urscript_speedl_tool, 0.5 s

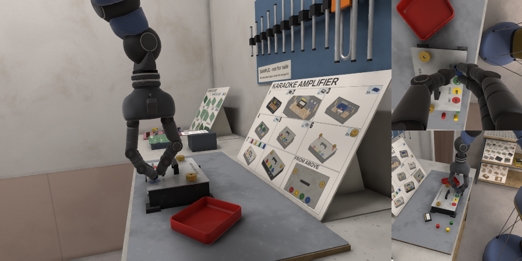R -103 160 523, 0 100 1, -98 0 -21, 0, tips 0 -12 176, 15 9 177, -15 13 179. Base. Camera 252, -1 16 99, 100 7 0

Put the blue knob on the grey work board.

speedl(in_tool([-0.002, 0.000, -0.028, 0.00, 0.00, 0.00]), a=5)
rq_move(255)
set_thumb([0.000, -0.004, 0.002])
set_index([0.000, 0.002, 0.002])
set_middle([0.000, 0.002, 0.001])
set_base([0.000, 0.000, 0.000])
